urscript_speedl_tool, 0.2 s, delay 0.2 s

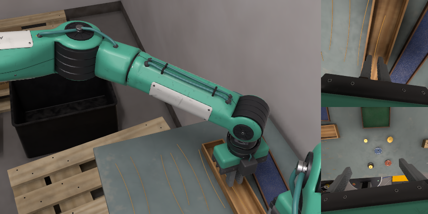R 191 544 232, 0 100 0, 40 0 -92, 110. L 174 761 530, 0 100 1, 94 -1 34, 13. Camera 800, 0 70 71, 100 0 0

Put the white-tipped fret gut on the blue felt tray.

speedl(in_tool([0.000, 0.000, 0.000, 0.00, 0.00, 0.00]), a=5) # right
rq_move(0) # right
speedl(in_tool([0.015, -0.002, 0.020, 0.01, -0.02, 0.02]), a=5) # left
rq_move(224) # left
